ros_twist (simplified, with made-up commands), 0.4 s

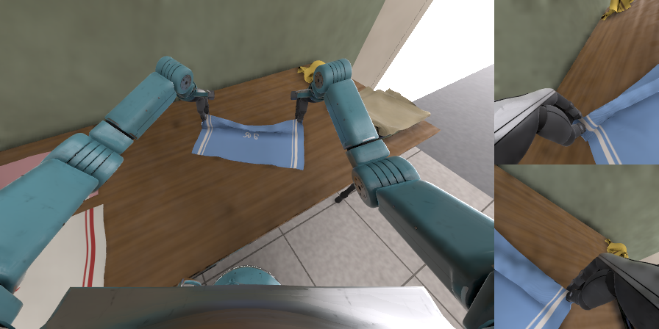R 683 -201 861, -8 0 -100, 100 -2 -8, 0, tips 16 39 124, 22 49 125, 4 46 124. L 687 166 861, -8 0 -100, -100 2 8, 0, tips 18 -45 121, 23 -57 126, 6 -52 124. Base. Head 0 55. Camera 171 0 1278, 57 0 -82, 0 -100 0

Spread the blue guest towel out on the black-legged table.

right_twist: {linear: {x: 0.029, y: -0.001, z: -0.037}, angular: {x: 0.00, y: 0.08, z: 0.00}}
right_gripper: {position: 0.000}
right_thumb: {thumb_x: 0.000, thumb_y: 0.000, thumb_z: 0.000}
right_index: {index_x: 0.000, index_y: 0.000, index_z: 0.000}
right_middle: {middle_x: 0.000, middle_y: 0.000, middle_z: 0.000}
left_twist: {linear: {x: 0.031, y: 0.000, z: -0.038}, angular: {x: 0.00, y: 0.07, z: 0.00}}
left_gripper: {position: 0.000}
left_thumb: {thumb_x: 0.000, thumb_y: 0.000, thumb_z: 0.000}
left_index: {index_x: 0.000, index_y: 0.000, index_z: 0.000}
left_middle: {middle_x: 0.000, middle_y: 0.000, middle_z: 0.000}
cmd_vel: {linear: {x: 0.000, y: 0.000}, angular: {z: 0.000}}
head: {pan: 0.00, tilt: 0.00}
